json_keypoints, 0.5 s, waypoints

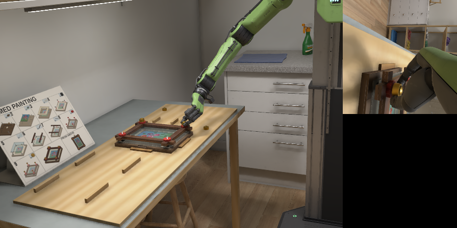R 323 -599 77, 49 -60 -63, 77 63 0, 11, tips 15 29 124, 15 66 126, 7 43 74, -10 41 66. Base. Camera 1850 87 648, -86 -42 -30, -42 91 -7
{"arm": {"points": [264.4, -526.8, 152.7, 311.5, -608.5, 76.8, 335.1, -589.1, 76.8], "thumb": [15.1, 28.8, 124.4], "index": [15.3, 65.5, 125.5], "middle": [6.7, 43.2, 74.2], "ring": [-9.9, 40.5, 65.9]}, "base": [0.0, 0.0, 0.000]}

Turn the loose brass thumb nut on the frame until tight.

{"arm": {"points": [307.6, -530.3, 173.9, 315.9, -602.3, 77.8, 335.2, -597.3, 77.8], "thumb": [15.8, 37.7, 122.0], "index": [16.3, 56.5, 123.1], "middle": [6.7, 43.3, 69.9], "ring": [-9.9, 40.6, 61.6]}}
